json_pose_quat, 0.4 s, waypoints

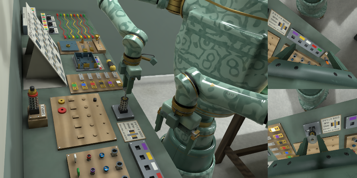R 317 -210 127, 0 -1 -100, 40 92 -1, 32. L 407 91 145, 0 0 -100, 1 100 0, 110. Base. Camera 935 341 688, -64 -53 -56, -71 69 15
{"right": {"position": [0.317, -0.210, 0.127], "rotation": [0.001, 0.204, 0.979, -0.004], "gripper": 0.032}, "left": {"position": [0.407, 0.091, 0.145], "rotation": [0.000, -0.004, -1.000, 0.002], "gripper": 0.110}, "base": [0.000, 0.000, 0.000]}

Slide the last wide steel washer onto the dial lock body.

{"right": {"position": [0.319, -0.211, 0.117], "rotation": [0.003, 0.200, 0.980, -0.002], "gripper": 0.000}, "left": {"position": [0.407, 0.092, 0.145], "rotation": [0.001, 0.000, -1.000, 0.000]}}
